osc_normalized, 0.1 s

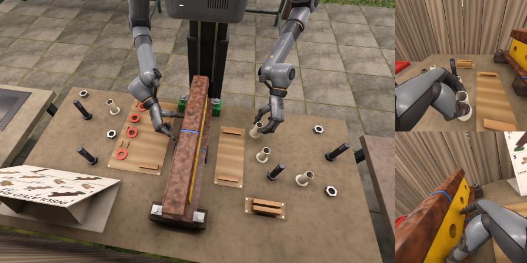R 435 -49 113, 0 87 -50, 99 -6 -11, 67, tips 17 -10 123, 29 103 125, 6 44 75, -13 40 67. L 366 272 97, 26 -45 -85, -88 -47 -2, 24, tips 17 -25 123, 25 -65 124, 6 -65 125, -14 -43 56. Base. Camera 840 87 795, -51 -8 -86, -15 99 0

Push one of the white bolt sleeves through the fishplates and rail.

[0.000, 0.000, 0.000, 0.000, 0.000, 0.000, -0.40, 0.000, 0.000, 0.000, 0.000, 0.000, 0.000, 0.000, 0.000, 0.000, 0.000, 0.000, 0.000, 0.062, -0.038, 0.010, 0.100, 0.030, -0.113, 0.82, 0.000, -0.007, -0.003, 0.000, 0.000, 0.000, 0.000, 0.007, -0.001, 0.000, 0.000, 0.000, 0.000, 0.000, 0.000]
